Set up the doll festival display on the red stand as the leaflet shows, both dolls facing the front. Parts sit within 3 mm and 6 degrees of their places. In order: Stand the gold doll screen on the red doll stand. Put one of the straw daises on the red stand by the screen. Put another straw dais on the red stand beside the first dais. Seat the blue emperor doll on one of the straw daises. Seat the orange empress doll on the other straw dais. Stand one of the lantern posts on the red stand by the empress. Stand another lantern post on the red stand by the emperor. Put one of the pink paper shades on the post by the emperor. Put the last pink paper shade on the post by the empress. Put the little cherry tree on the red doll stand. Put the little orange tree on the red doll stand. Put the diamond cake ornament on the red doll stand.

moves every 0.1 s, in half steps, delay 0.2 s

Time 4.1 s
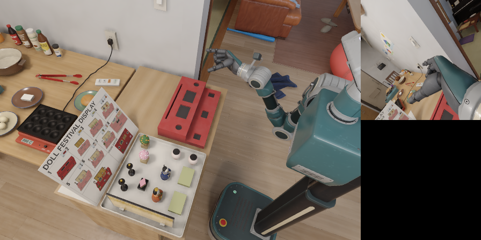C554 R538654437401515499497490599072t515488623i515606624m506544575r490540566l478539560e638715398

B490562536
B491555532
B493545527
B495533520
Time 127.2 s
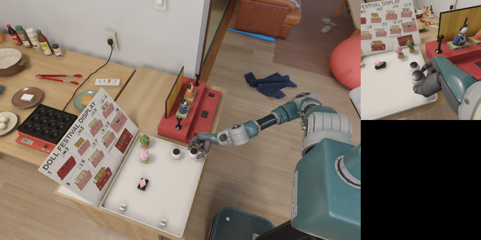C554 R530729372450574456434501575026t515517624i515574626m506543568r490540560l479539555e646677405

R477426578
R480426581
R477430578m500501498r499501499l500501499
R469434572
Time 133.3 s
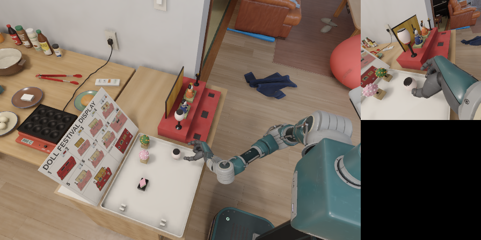C554 R522733372422558522527500596041t515508625i515585626m506543574r490541566l479539559e624708377

hold
hold
R500498497t500499500i500501500
R492506501
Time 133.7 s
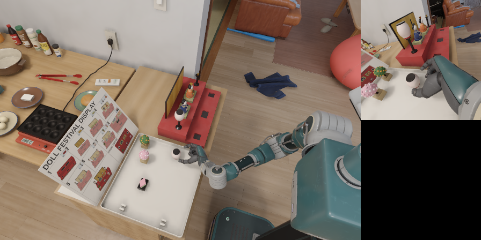C554 R518737371422558525531500595041t515508625i515585626m506543574r490541566l479539559e621711370

R480514502t500504500i500496500m500500499r500500499l500500499
R472520506t500501500i500500499m500501500r500499500l501500500
R469520507
R474516507t500505500i500495500m500500499r500500499l500500499
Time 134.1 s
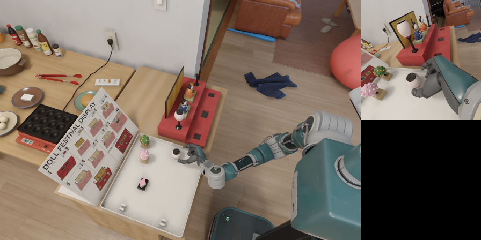C554 R516738372422558525531500595041t515508625i515585626m506543574r490541566l479539559e620711370

R481512505t500499500i500498501m500500501r500501500l500500501
Rt500504499i501494500m500500499r500501499l500500499
R498502499t500499500i500501500m500500501r500500501l500500501
hold
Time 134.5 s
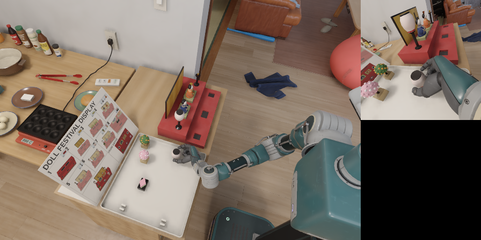C554 R511742373422558525531500595036t515512625i515582626m506544573r490540566l479539559e616712368

hold
Rt500504500i500495500
Ri500495500
Rt500504500i500495500
Rt500504500i500494500
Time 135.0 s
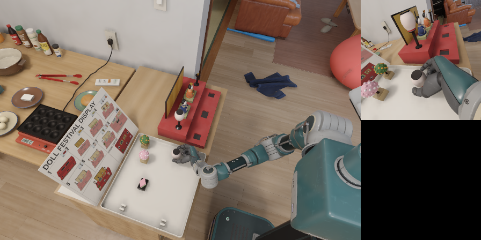C554 R510742373422558525531500595036t515512625i515581626m506544574r490540566l479539560e615712368

Rt500504500
Rt500500499i500498500
Rt500505499i501495499m500500499r500500499l500500499
Rt500509499i501491498m500500497r500500497l501500497
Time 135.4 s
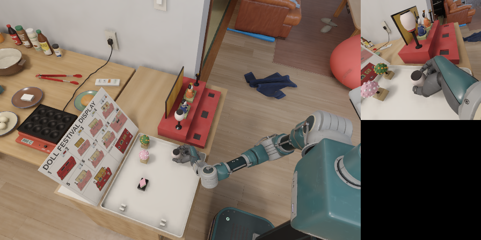C554 R510742373422558525531500595029t515515625i515575626m506544574r490540566l479539560e615712368

R501488498
R503472500t500510499m500500497r500500497l501501497
R510452503t501510499m500500497r500500497l501500497e505492519
R523438513i501492499m500500497l500500498e515488529
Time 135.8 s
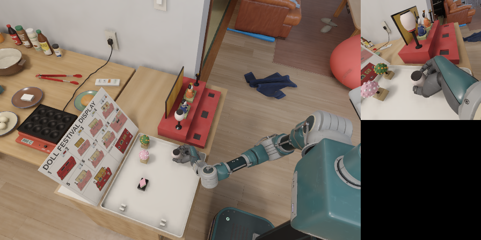C554 R510741373422558525531500595028t515516624i515574625m506544572r491540564l479539557e615712368

R538426530m500500497r499500497l500500498e529482541
R551422545e545474550
R559426561m500500497r500500497l500501498e555464563
R559436577e561452571
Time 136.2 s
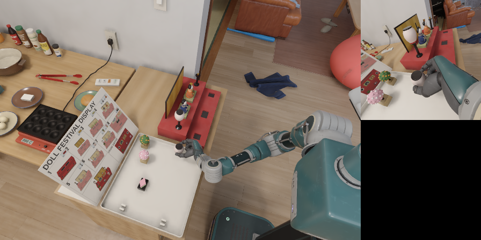C554 R514730376422558525531500595027t515516624i515574625m506544568r490540561l479539555e619710373

R555450591m500500497r500501498l500501498e565442573
R551460601e566432574
R544468606e564424570
R542474609m500501498r500501499l500501499e562418564
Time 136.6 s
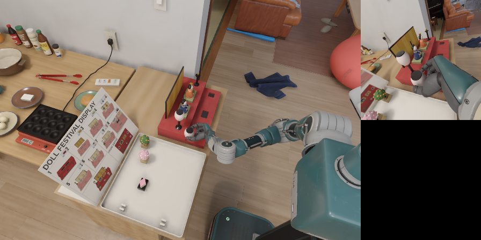C554 R526717392422558525531501595027t515517624i515574625m506544565r490540558l479540552e631701387

R536478610e562430541
R535480611e559450518
R531480613t501509499r499501499e553458511
R528480613e542454515
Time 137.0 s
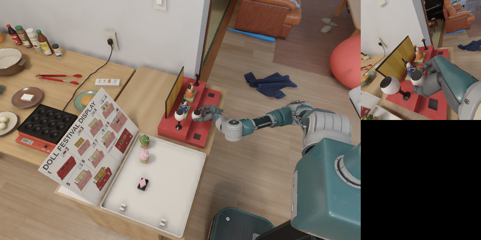C554 R535712414422558525531501595028t515517624i515574625m506545563r490541557l478541551e643686399

R524478615502502501500e529466508
R520478614
R517476615
R510472617e497456530
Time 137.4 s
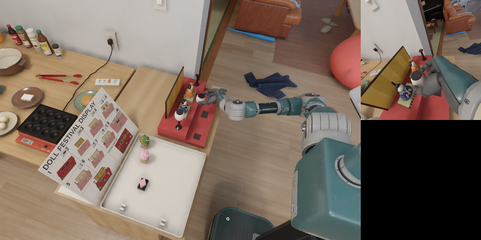C554 R540709437422558525531501595028t516517624i515574625m506545562r490542556l478542551e652677401

R504472615e487452536
R495468613e476450540
R490472604e469458537
R485478590e463468532
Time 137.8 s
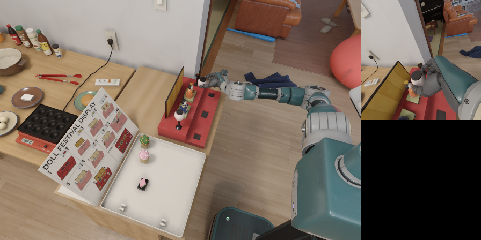C554 R543704461422557525532501595028t516517624i515574625m506545562r490542556l478542551e652670406

R487494569e466484521
R491512544e471502511
R496520522
hold
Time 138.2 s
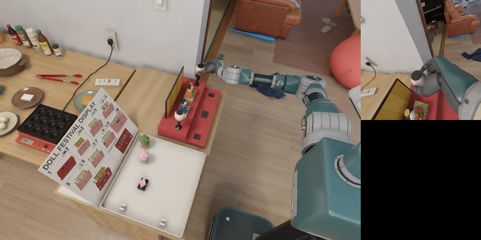C554 R540701480422557526532501595028t516517624i515574625m506545562r490542556l478542551e645663412

hold
hold
hold
R501500498
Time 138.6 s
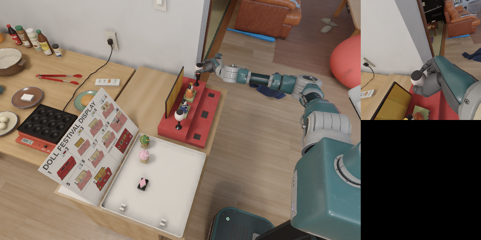C554 R539703484422558526532500595028t516517624i515574625m506545562r490542556l478542551e643664413

R503502500
R504506501500500497500
R503508500
R501506498
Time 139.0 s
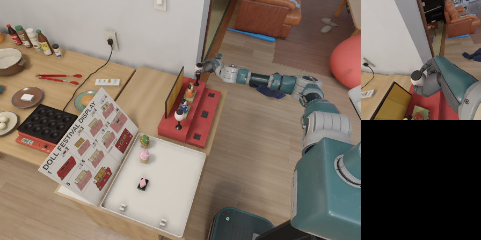C554 R539704484422558526532500595028t516517624i515574625m506545562r490542556l478542551e643665413

R502508497
R502506497
R502508497
R501506498
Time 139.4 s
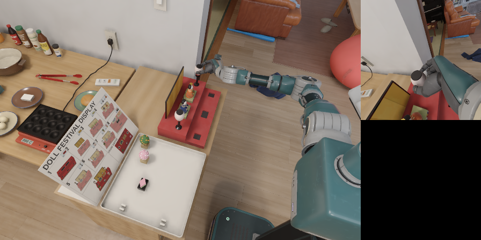C554 R539706484423559526532500595028t516517624i515574625m506545562r490542556l478542551e642665413

R501508498
R501506498
R501508496
R502506497
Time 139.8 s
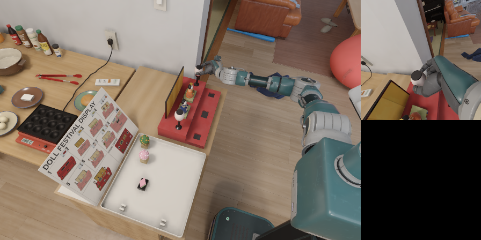C554 R539708484423559526532500595028t516517624i515574625m506545562r490542556l478542551e642667412

R502504497
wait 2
Rt500505500i500496500
R501500498502500501500t499500500i499500500
Rt500499500i500501500
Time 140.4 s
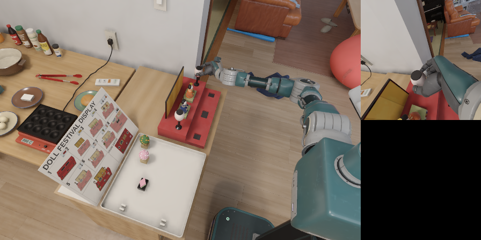C554 R539709484423559526532500595028t516516624i516574625m506545562r490542556l478542551e642668411

R501500496500500500500t500498500i501502500
Rt500498500i501502500
R502496497t500497500i500503500
R515486494t499493500i499508500m500499504r500500503l500499503
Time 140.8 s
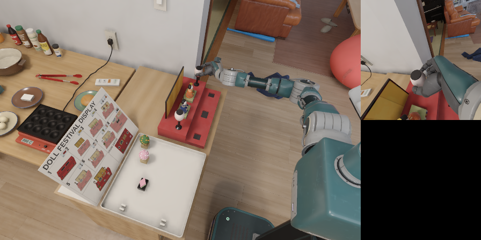C554 R539709484423558526532500595031t516514625i516576626m506545562r490542556l478542551e642668411

R528474484t499495500m500499506r500499504e528470504
R535466464m500500507r501497505l501498506e545466497
R534470443m500500506r500499505e550478488
R520484416500500497500m500500506r500500504l500500503e542504479
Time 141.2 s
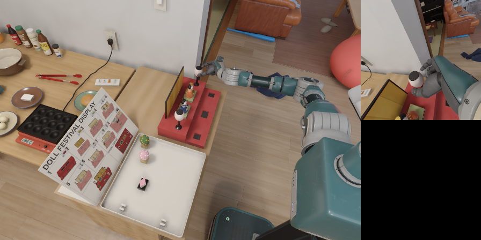C554 R543706482423558526532500595040t516509625i515584626m506544567r490541559l478541554e645666411

R501496394r500501503l500500502e527522475
R484508384r500500502l500500502e512532479
R477516383500500497500r500500502e498534483
R471522384e485538486
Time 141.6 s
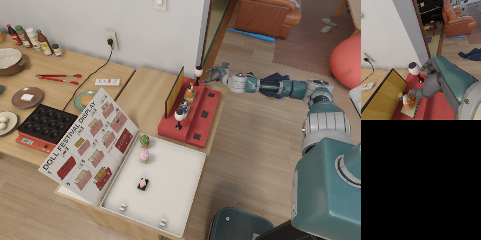C554 R546704465424559526532500595041t515508625i515585626m506544574r490541564l478540558e653665408

R469522384498500496500e478544486
R467524386e471552482
R466524387498498496500e464560477
R463526388498498496500e458568470
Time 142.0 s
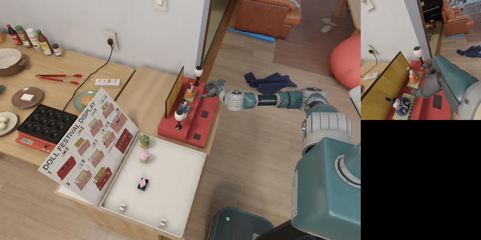C554 R540708442425561526532500595041t515508625i515585626m506544574r490541566l478540559e651673405

R462528389498498496500e451572462
R459528390498500496500e445572457
R458530391498500496500e441570452
R455530392498500496500e436566445
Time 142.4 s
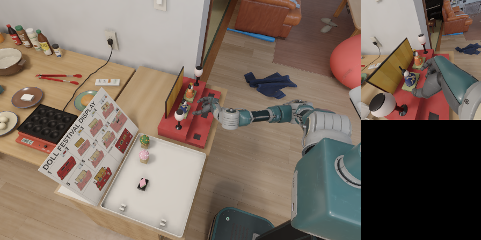C554 R532713420427564525532500595041t515508625i515585626m506544574r490541566l478540559e642687399

R453532395499500494500e434562441
R448532398499500494500e430556437
R442534402498500496500e427548438
R435534404498498496500e424540435
